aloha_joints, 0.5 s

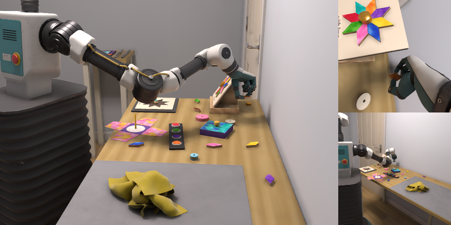R joints 29 56 77 33 -68 -3, 499 -672 86, -8 -32 -94, 97 -24 0, 10, tips 18 29 107, 18 64 108, 7 44 67, -10 41 59, -22 41 54. Torso joints 272. Base. Camera -908 -1295 568, 77 55 -33, 58 -82 -1
[0.508, 0.969, 1.336, 0.578, -1.191, -0.051, 0.11, 0.018, 0.029, 0.107, 0.018, 0.064, 0.108, 0.007, 0.044, 0.067, -0.010, 0.041, 0.059, -0.022, 0.041, 0.054, 0.272, 0.000, 0.000, 0.000]

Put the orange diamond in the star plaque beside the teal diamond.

[0.526, 0.902, 1.261, 0.518, -1.176, -0.100, 0.07, 0.017, 0.031, 0.106, 0.018, 0.060, 0.106, 0.007, 0.044, 0.067, -0.010, 0.041, 0.058, -0.021, 0.041, 0.054, 0.321, 0.000, 0.000, 0.000]
